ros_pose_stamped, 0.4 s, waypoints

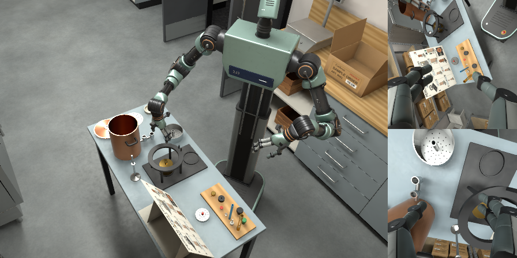R 348 -395 958, -7 2 -100, 24 97 0, 98, tips 0 -58 146, 12 57 147, -12 57 147. L 414 189 1209, 21 -53 -82, -43 70 -57, 76, tips 0 47 146, 12 -46 147, -12 -46 147. Base. Camera 1417 310 2363, -62 -29 -73, -45 89 3
right_pose: {position: {x: 0.3478, y: -0.3950, z: 0.9575}, orientation: {x: -0.119, y: -0.992, z: -0.005, w: 0.038}}
right_gripper: {position: 0.0984}
right_thumb: {thumb_x: 0.0000, thumb_y: -0.0583, thumb_z: 0.1455}
right_index: {index_x: 0.0115, index_y: 0.0571, index_z: 0.1466}
right_middle: {middle_x: -0.0115, middle_y: 0.0572, middle_z: 0.1466}
left_pose: {position: {x: 0.4143, y: 0.1886, z: 1.2087}, orientation: {x: -0.244, y: 0.922, z: -0.299, w: 0.037}}
left_gripper: {position: 0.0760}
left_thumb: {thumb_x: 0.0000, thumb_y: 0.0472, thumb_z: 0.1456}
left_index: {index_x: 0.0115, index_y: -0.0459, index_z: 0.1467}
left_middle: {middle_x: -0.0115, middle_y: -0.0459, middle_z: 0.1469}
base: {forward: 0.0000, left: 0.0000, turn_left: 0.000}

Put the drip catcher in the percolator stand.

right_pose: {position: {x: 0.2689, y: -0.4741, z: 0.9294}, orientation: {x: -0.227, y: -0.973, z: -0.011, w: 0.031}}
right_gripper: {position: 0.0986}
right_thumb: {thumb_x: 0.0000, thumb_y: -0.0586, thumb_z: 0.1455}
right_index: {index_x: 0.0115, index_y: 0.0572, index_z: 0.1465}
right_middle: {middle_x: -0.0115, middle_y: 0.0576, middle_z: 0.1466}
left_pose: {position: {x: 0.4155, y: 0.1893, z: 1.2083}, orientation: {x: -0.244, y: 0.922, z: -0.299, w: 0.037}}
left_gripper: {position: 0.0767}
left_thumb: {thumb_x: 0.0000, thumb_y: 0.0470, thumb_z: 0.1455}
left_index: {index_x: 0.0115, index_y: -0.0462, index_z: 0.1467}
left_middle: {middle_x: -0.0115, middle_y: -0.0462, middle_z: 0.1469}
base: {forward: 0.0001, left: 0.0001, turn_left: 0.000}
